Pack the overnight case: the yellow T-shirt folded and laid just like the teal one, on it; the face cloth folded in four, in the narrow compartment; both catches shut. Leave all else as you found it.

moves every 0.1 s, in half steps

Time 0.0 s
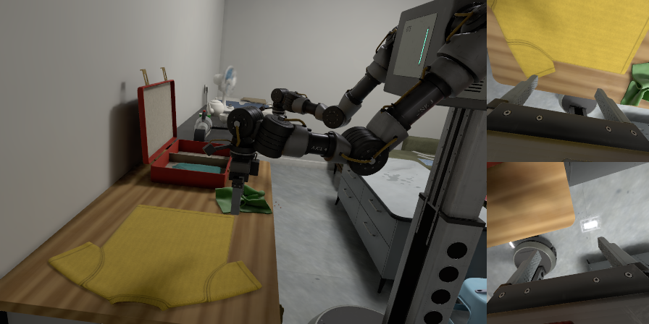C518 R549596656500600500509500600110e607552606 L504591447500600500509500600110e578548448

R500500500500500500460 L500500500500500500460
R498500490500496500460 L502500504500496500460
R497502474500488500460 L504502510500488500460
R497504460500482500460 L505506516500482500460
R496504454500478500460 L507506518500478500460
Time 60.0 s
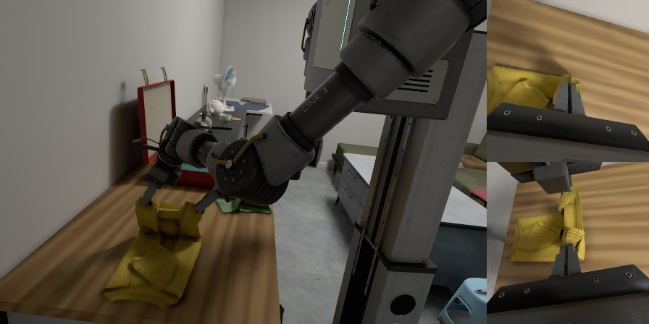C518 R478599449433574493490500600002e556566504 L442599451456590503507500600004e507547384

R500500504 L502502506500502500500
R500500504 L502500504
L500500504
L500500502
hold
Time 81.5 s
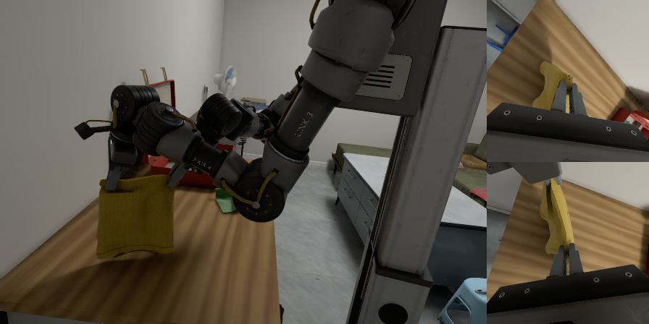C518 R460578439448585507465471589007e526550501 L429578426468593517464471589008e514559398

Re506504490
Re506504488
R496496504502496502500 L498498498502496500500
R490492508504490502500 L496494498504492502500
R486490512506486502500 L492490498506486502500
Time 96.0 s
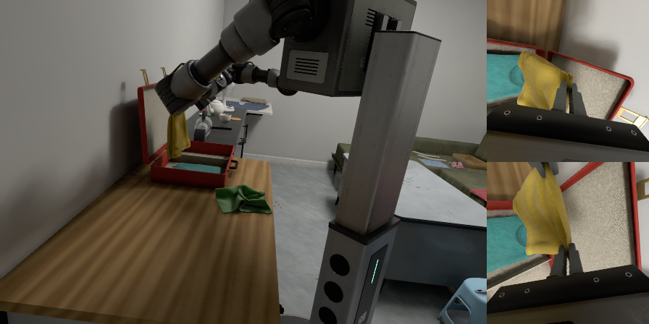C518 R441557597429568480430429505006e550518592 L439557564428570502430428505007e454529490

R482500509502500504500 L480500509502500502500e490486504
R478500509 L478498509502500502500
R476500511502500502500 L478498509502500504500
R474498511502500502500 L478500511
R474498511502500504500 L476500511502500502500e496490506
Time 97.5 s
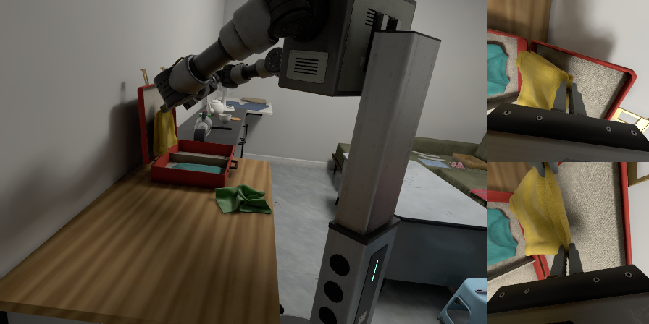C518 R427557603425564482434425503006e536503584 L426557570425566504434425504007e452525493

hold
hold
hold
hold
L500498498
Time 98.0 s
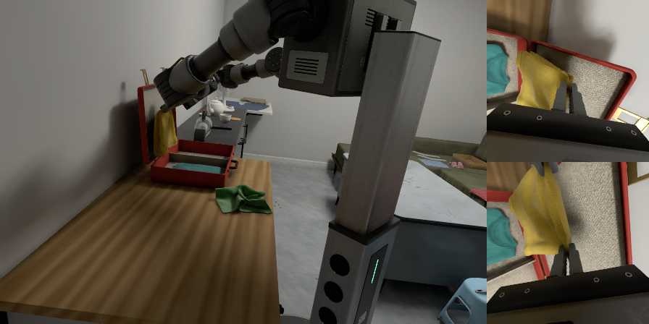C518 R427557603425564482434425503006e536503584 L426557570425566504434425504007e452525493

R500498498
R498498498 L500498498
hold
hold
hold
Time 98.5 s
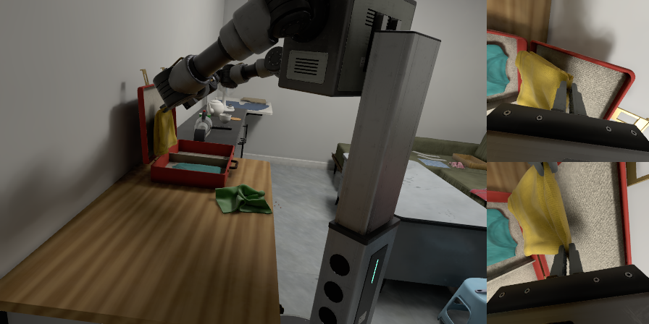C518 R427557603425564482434425503006e536502584 L425557569425566504434425504007e452525493

L502500500
R502508500e500506502 L502508500e498504502
R502524500e500522502 L500524500e498520502
R500540500e500534500 L500540500e500536500
R498552500e498538498 L500552500e502544500
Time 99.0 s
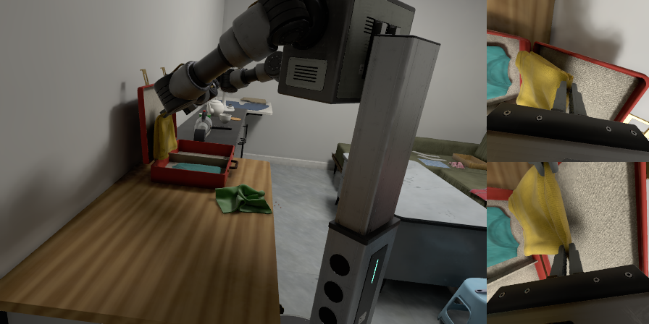C518 R427564603425564482434425503006e536506584 L426564569425566504434425504007e452530493

R498546500e498538498 L500546500e500542500
R500542500e500540500 L500542500e500542500
R500536502e500540500 L500536500e498538500
R502540500e500542500 L502538500e498540500
R500540500e500540500 L502538500e498540500
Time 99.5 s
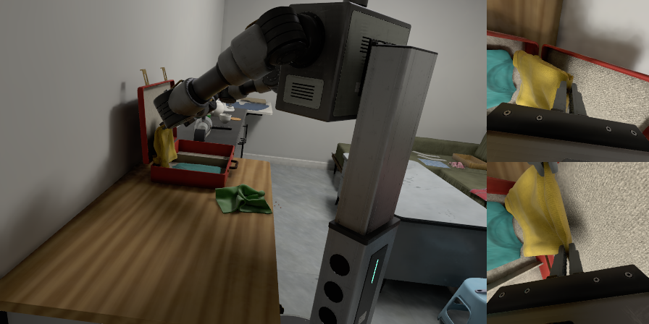C518 R427575603425564482434425503006e535517584 L426575570425566504434425504007e452541493

R500540502e500540500 L500540500e498542500
R500532500e500542502 L500534500e496540500
R500518500e502532502 L500518500e496526500
Re500514500 Le496510500
hold
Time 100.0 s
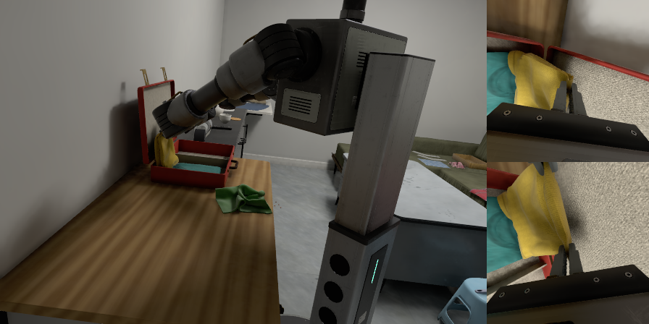C518 R427581603425564482434425504006e536525584 L425581570425566504434425504007e452549493

R502498498
hold
hold
hold
hold
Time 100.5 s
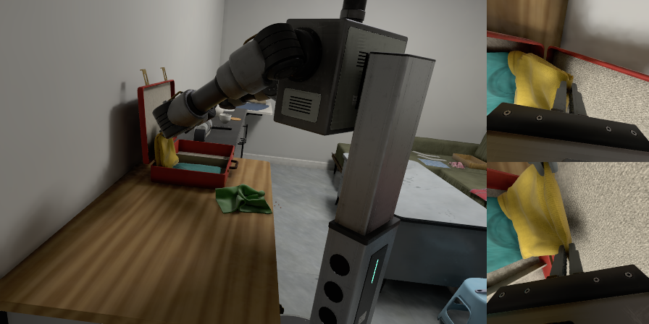C518 R427581603425564482434425503006e536525584 L425581570425566504434425504007e452549493

hold
hold
hold
hold
R502506502 L502508500502500500500
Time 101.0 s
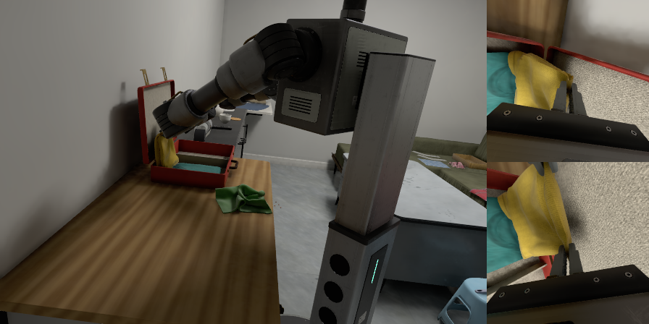C518 R427581603425564482434425503006e536525584 L426581570425566504434425504007e452549493

R504514502500498500500 L502516500
R506516500e502514494 L504518500
R506514498 L506516500e504500506
R510510500e508514502 L512512498
R516506505e512506514 L516506499
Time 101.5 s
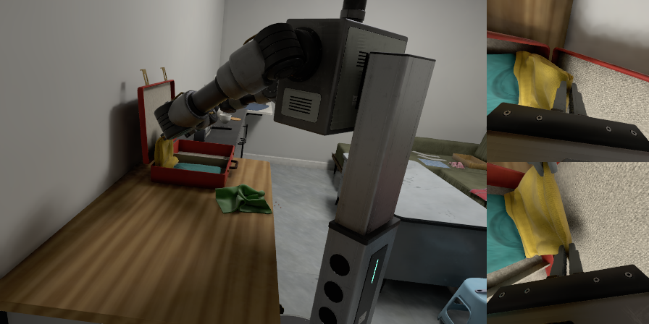C518 R429584603426564481434425503006e536528584 L427585569425566504434425503007e453549493

R522504507500502500500e517516519 L522504501500498498500
R528504501500500498500e524534515 L526504501
R532508493498498498500e528546509 L530504499
R532506493498498498500e528546507 L530504497498500498500
R530506495498498498500e526540503 L528504497
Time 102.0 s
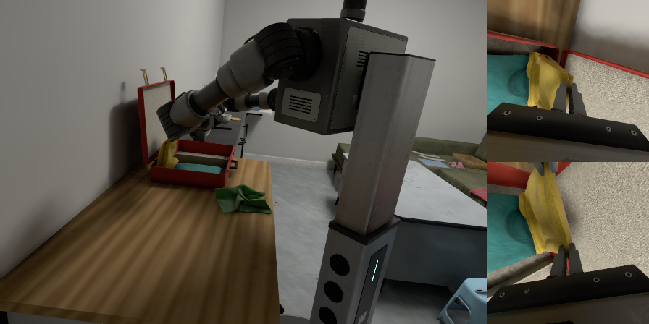C518 R436586603427565481433426503006e543537587 L435586569426567503433426504007e454549495

R528506497498498498500e522534503 L528506497500498496500
R528506499 L526506499500498496500
R528508499500498496500 L528508499
R526508501 L528508501500500498500
R526510499500500496500 L526508499500498496500
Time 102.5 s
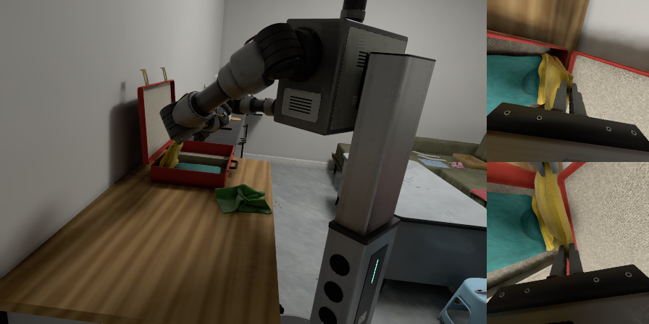C518 R443588603429567480431428503006e549545587 L442588569428569503431428503007e456550497

R524510499498500496500 L522510499498498494500
R522512499498498496500 L522512499
R520512501498498496500 L520514499500500496500
R518514499498498494500 L520514499500498494500
R516512499 L516512501498498494500
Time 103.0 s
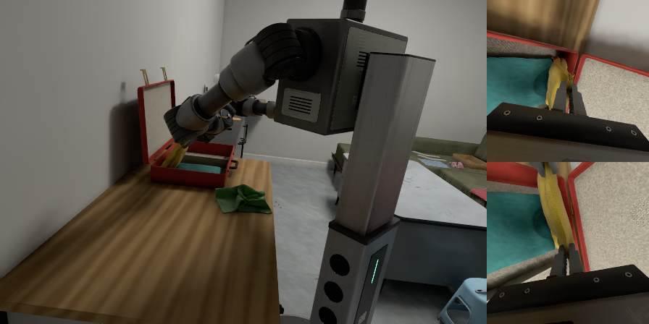C518 R449591602432570478428431504006e552548588 L447592569431572501428431503007e459553498

R516512499500498496500 L514512500
R514512498500500494500 L514512498500500496500
R510508500 L512510498500500496500
R506504498500498498500
hold
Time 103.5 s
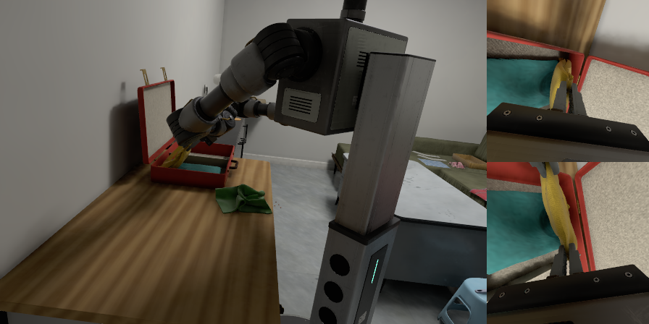C518 R452594602434572478426433503006e553550588 L450594569433574501426433504007e461555498

hold
hold
hold
R506504500498500498500 L508504500500498498500
R512508500 L514508500498498496500
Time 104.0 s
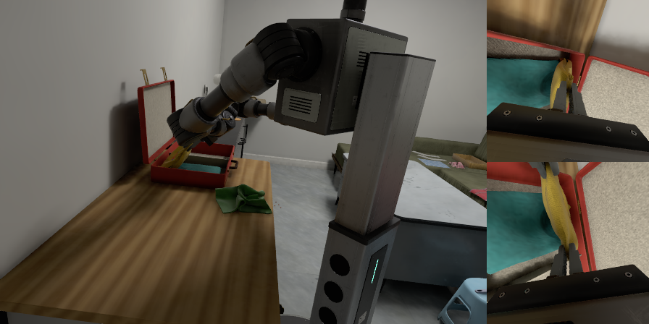C518 R452594602435572477425434504006e553550588 L451595569434575500425434503007e461555498

R516512501498502496500 L518510499498498496500
R520514499 L520512499498500496500
R522516499500500494500 L520516499500500494500
R522518499498498494500 L520518499500498494500
R522518499498498494500 L522518499498498494500
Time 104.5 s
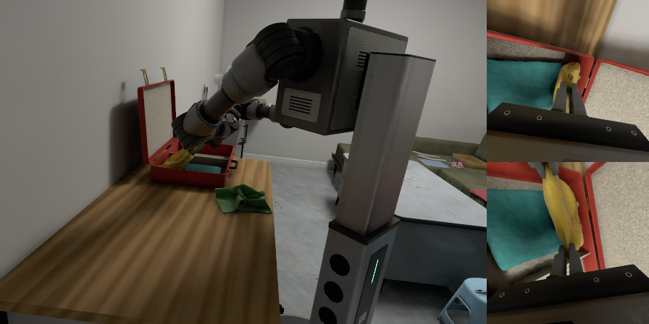C518 R458598602438575476423437505006e555552588 L456598569437578499422437504007e465557499

R524520499498498492500 L526520499498500494500
R526520499498498492500 L528520499498500492500
R526522499498500492500 L526522499498498492500
R526524499498500492500 L526522499500498492500
R526524499498498492500 L528524499500500492500
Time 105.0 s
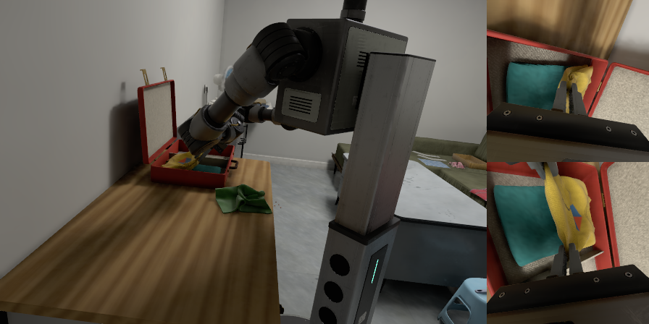C518 R464604602443578475418443505006e558554589 L463604569443582497418443504007e470561499

R526522499498498490500 L526522499498500490500
R526522499498498490500 L524522501498498490500
R524522499498500490500 L524522501498498492500
R524522499498500490500 L524522499498500492500
R522520499498498490500 L522522499498500490500
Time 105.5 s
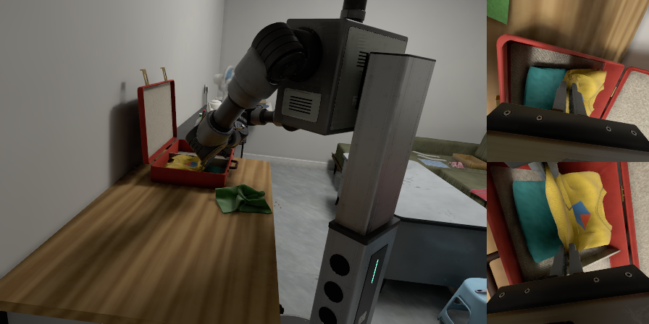C518 R471611602451583473414450505006e560555590 L469611569450586495414450504007e476565499

R520518499498498492500 L520518499498500490500
R518518501498498492500 L520518499498498490500
R520518501498500490500 L518518499498498492500
R516514501498500492500 L516514501498500492500
R512512498498500492500 L512512500498500492500
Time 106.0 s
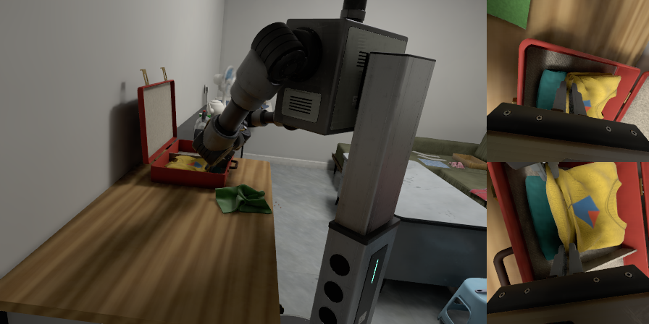C518 R476615602457585471410457505006e560554591 L474615569457590494410457505007e482568499

R506506498 L508508498
L502502498
hold
R502500500
hold
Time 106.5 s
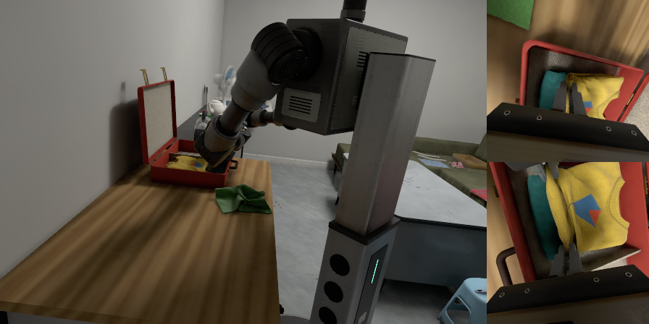C518 R476616601458586471409458505006e560554591 L474616568458590493409458505007e483569499

R504502502500498498500 L502504500500500498500
R506504502502498496507 L504508500500500496507
R506502500500500492500 L506506500500500492500
R508500500500500488515 L508500500500500488515
R508498500500500486500 L510498500500500486500
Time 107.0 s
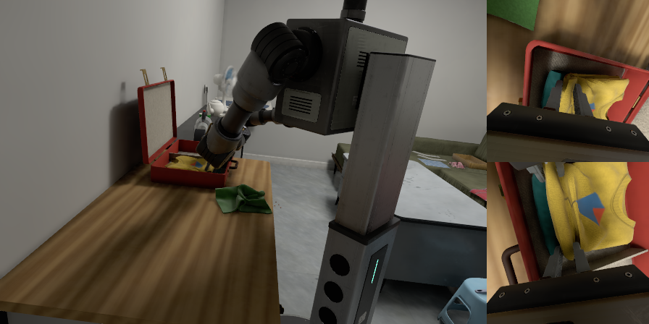C518 R478616602464589471407464505021e558552592 L476616569464593493407464505022e485570498

R510500498498500486500 L510500498500500486500
R512502498499500484500 L512502498499500484500
R512502498499500482500 L512502498499500482500
R512502498499500480500 L512502498499500482500
R512502498499500480500e474464501 L514504498499500482500
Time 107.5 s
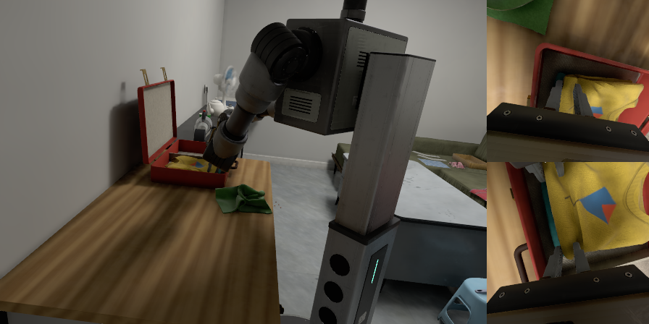C518 R481617602479593470402479505021e552543594 L479617568479597492402479505022e490573498

R514502498501498482500e480472499 L514504498499500484500
R514504498500498486500e484476501 L514504498500500486500
R514504498500500488500e488484500 L514504498500500488500
R512504498500500490500e494492498 L512506498500500490500
R508506498500500494500e500504496 L508506500
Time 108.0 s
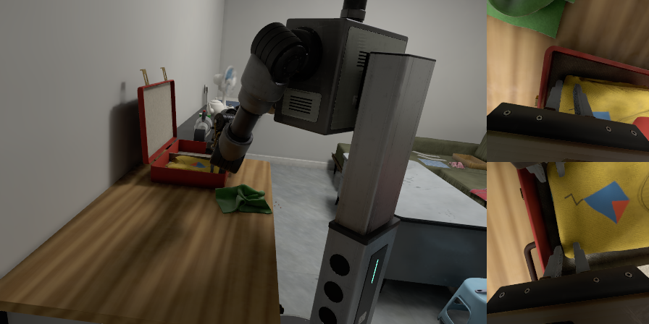C518 R484618601490595470401491505021e548538593 L482618568491599492401491505022e495574498

R504506500e502510496 L504506500
R502506500 L502504500
R500500500 L500500500
R498486500500500506500 L500486500500500506500
R498474500500500510500 L498474500500500510500
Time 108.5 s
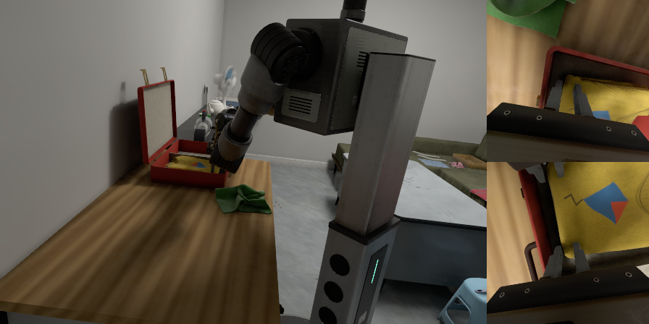C518 R484617601487594470401488505021e549540593 L483617568488599492401488505022e494574498

R502480500500500508500 L498480498
R502492500 L500494498500500502500
L502500500
R498500500500500500500
hold
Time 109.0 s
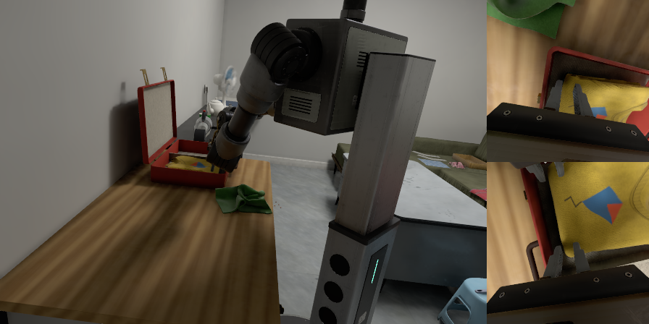C518 R484615601485594470401486505021e551542593 L482616568486599492401486505022e492573498

hold
L500498500
L498498502
hold
hold
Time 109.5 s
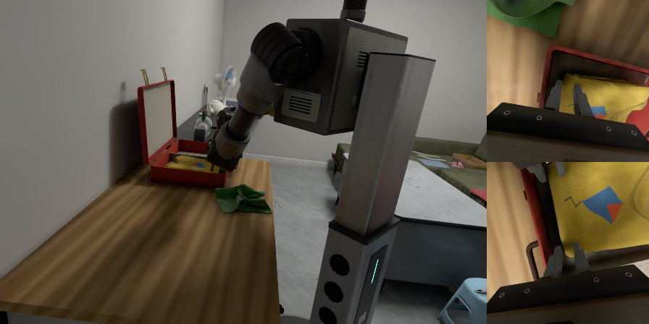C518 R484615601485594470401486505021e551542593 L482615568486599492401486505022e492573499

hold
R500494500 L502496500
R500484500e502486500 L502484500e500484500
R500468500e502470500 L500468500e500468498
R502454498e500458500 L500454498e498458500
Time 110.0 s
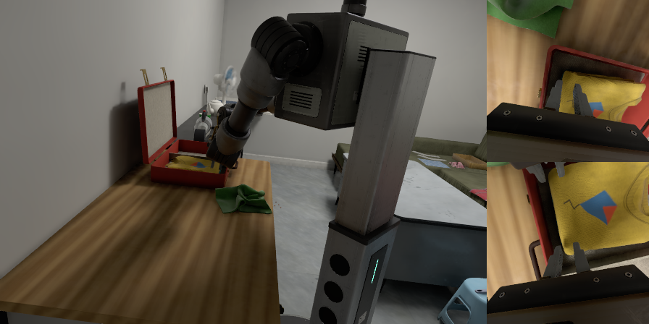C518 R484610601485594470401486505021e551539593 L482610568486599492401486505022e492570499

R502448498e500456502 L502450498e496456500
R502450500e500456502 L500450500e496456500
R500458500e500458500 L498458500e500458500
R500462500e500458500 L498462500e502458500
R500460498e500458500 L500460500e502458500
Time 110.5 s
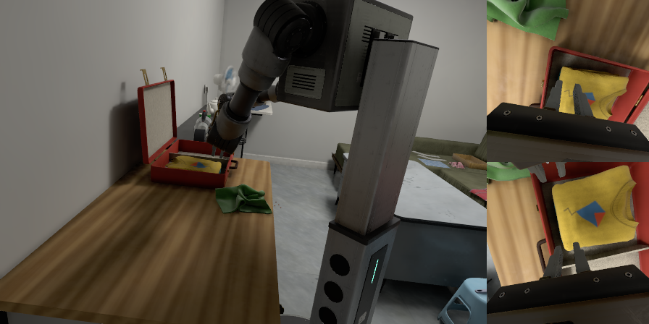C518 R484598601485594470401486505021e551527594 L482598568486599492401486505022e491558499

R500456500e500458500 L502456500e500458500
R500462500e500460500 L502462500e502460500
R500478498e502468498 L500478500e506468498
hold
hold
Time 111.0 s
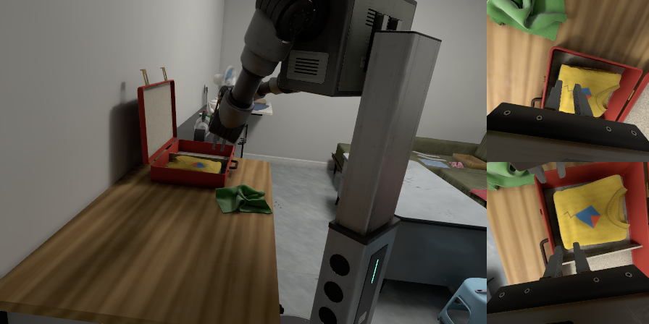C518 R484592601485594470401486505021e551518593 L482592568486599492401486505022e492549499

hold
hold
hold
hold
Re496484508
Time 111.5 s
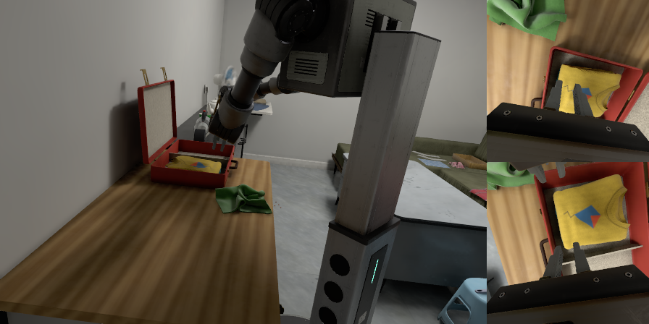C518 R484592601485594470401486505021e551519593 L482592568486599492401486505022e492550499

Re492474512
Re490470512
Re490472510
R502498500500500500512e488474506 L500500498500500500512
R508498498502504500500e510506506 L508500496502502500500
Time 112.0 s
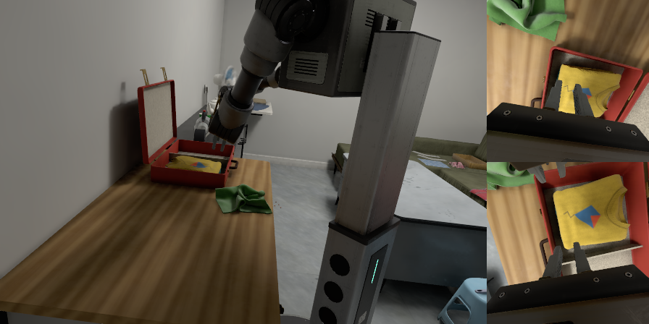C518 R484592601485594470401486505030e548512596 L482592568486599492401486505031e492550499

R522498493504510500500e538548507 L518500493504508500500
R518492503508514502500e547544518 L520498493504508500500
R506486510510512506500e539508533 L516498493502506502500
R512496494502506502500e531480545 L512500494502506500500
R531512479496502494500e529482537 L510502494502506500500
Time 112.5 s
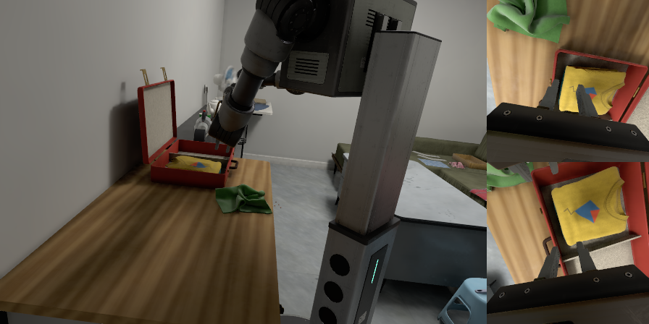C518 R489591600481595476402484513033e558516602 L487592566485599496402486511034e492552495

R533512481496504494500e527498525 L510502494502504500500
R522502489500506498500e525506517 L512498494502504500500
R526500491502508500500e535514519 L518498493504506500500
R540500487506514500500e555518526 L530500489506512500500
R553500482508522500500e567516532 L541502483508516500500
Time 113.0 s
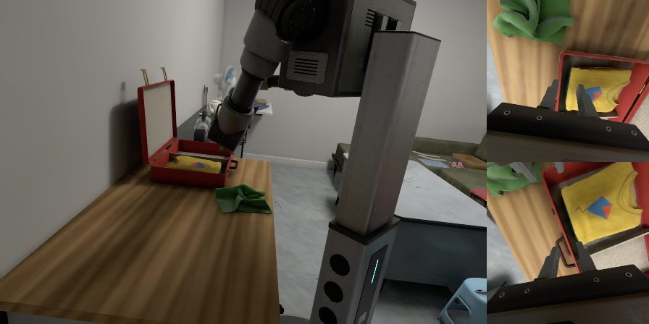C518 R498592597481596481404485522033e568519609 L492592564485599501403485518034e493554492

R561500478510524498500e567508534 L545500481510518500500
R565500476510526498500e559500532 L547500480510518500500
R565500476510526498500e553492530 L549502480510520500500
R565502476510526498500e543486527 L547504480510520500500
R567506476510526498500e535484525 L549506480508518500500
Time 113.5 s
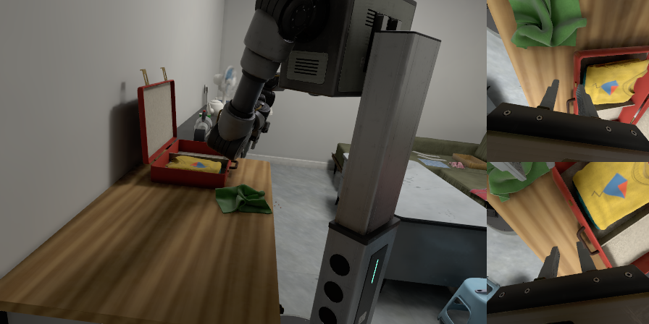C518 R515592590479598495411483543033e584518617 L505593559485598513407481533034e494558482

R565510476510526498500e525482521 L549510482508516500500
R565516476510526498500e516484515 L549516480508516500500
R563520478510524498500e506482512 L547520482508516500500
R561522480508522498500e500486508 L543522481508514500500
R555522482508522498500e496496500 L541524483506512500500
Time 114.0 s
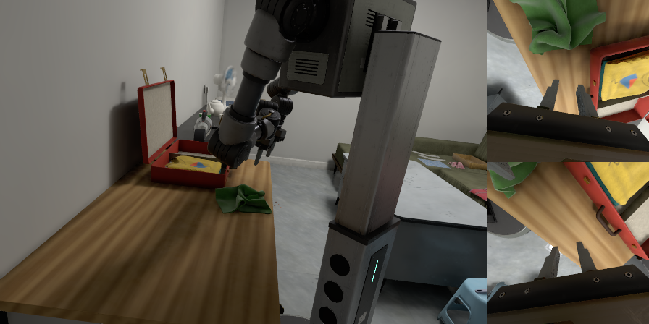C518 R532597585480598509423479560033e587514621 L517597554487597522413478544034e495561475

R553524482508520498500e492502496 L539524483506512500500
R547524484506518498500e486500496 L535522485506512500500
R541520485506516498500e480496495 L528520487506510500500
R528514489506512498500e478496495 L520514491504508500500
R512506494e488498498 L510508494
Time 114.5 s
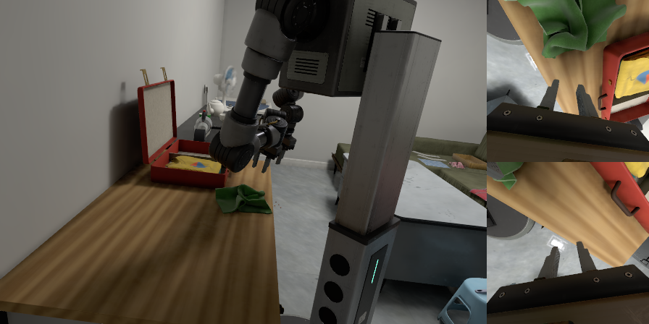C518 R542602581483597517432475569033e584514620 L525602551488595527417475551034e497562470

Re496500500
hold
hold
R500500500
B500500501
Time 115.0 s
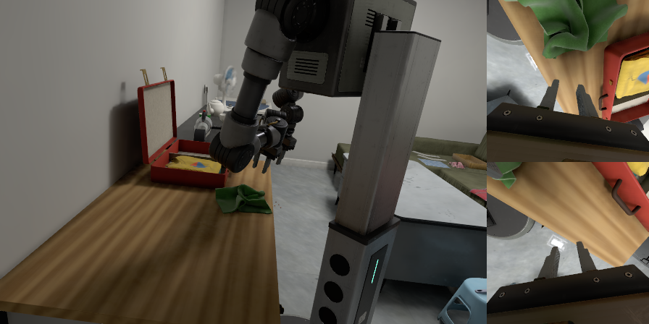C518 R542602581483597517432476569033e583514619 L525603551488595527417475551034e497562470

B500500506
B500500517
B500500531
R498500498 B500500544
B500500554
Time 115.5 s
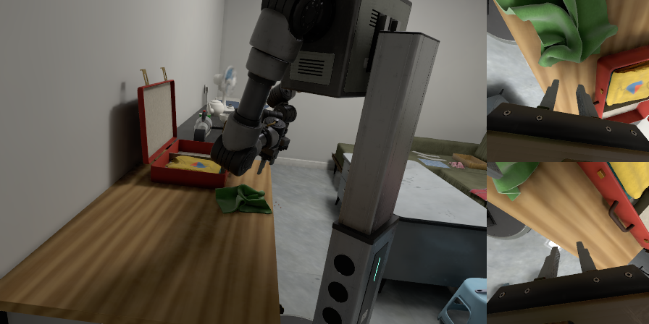C518 R532602577481597515425476562033e572514619 L518603545486595526413475542034e498562463

B500500564
R498500498 L498500498 B500500570
B500500575
B500500577
B500500576
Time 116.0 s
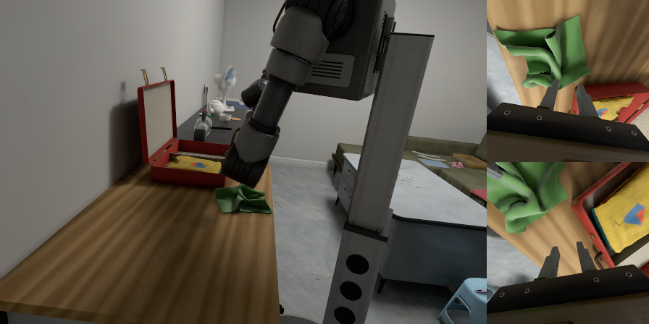C518 R509602561478597510411476539033e537514613 L504603526479595521405475517034e507562443

B500500572
B500500567
B500500559
B500500549
B500500538
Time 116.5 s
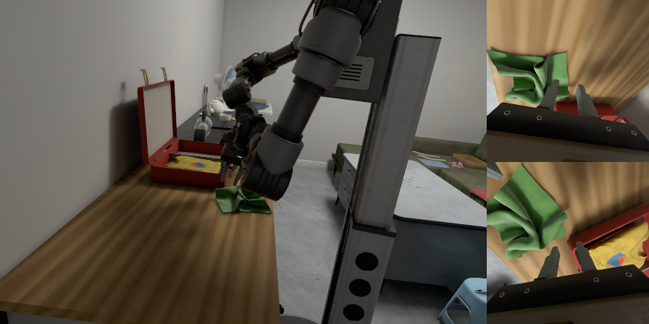C518 R493602544476597505405476519033e507514599 L496603509475595516403475496034e518562427

B500500525
R502500502 B500500511
R502500504 L502498504
hold
L500500502
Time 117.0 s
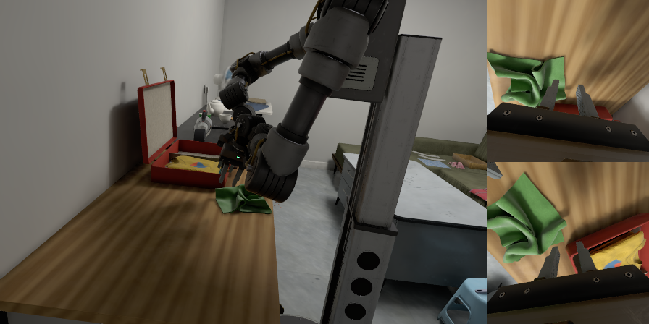C518 R492602541476597504404476516033e502514596 L495602507474595515403475493034e520562425

hold
hold
hold
hold
Le514504494
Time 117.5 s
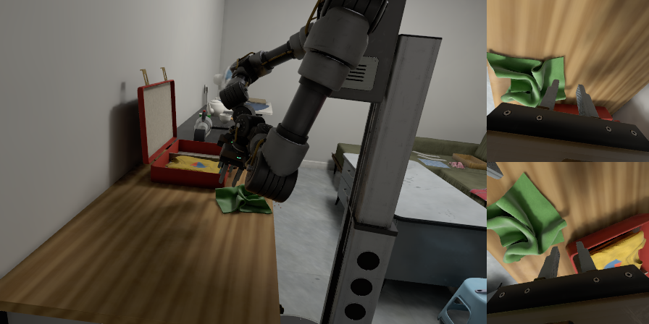C518 R492602541476597504404476516033e502514596 L495602507475595515403475493034e521562425

Le522506493
Le522506495
Le520506497
Le520506501
R500500500500500500497 L500500500500500500496
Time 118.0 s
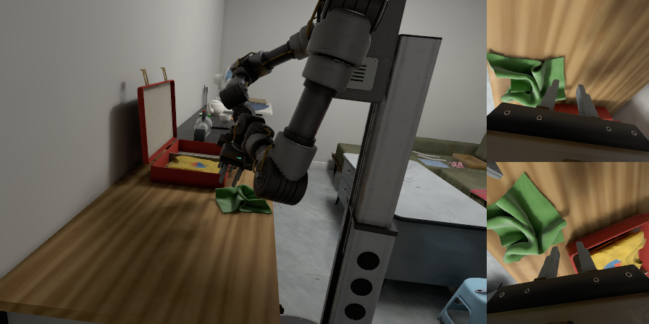C518 R492602541476597504404476516033e503514596 L495602507474595515403475493034e526564424

R500504502500500496500 L500504500500498498500
R500510504498500494500 L500510498500496494500
R500516508498498490500 L500514498502494490500
R502520510498498488500 L500516498502492490500
R502524510496498486500 L502522498500492488500
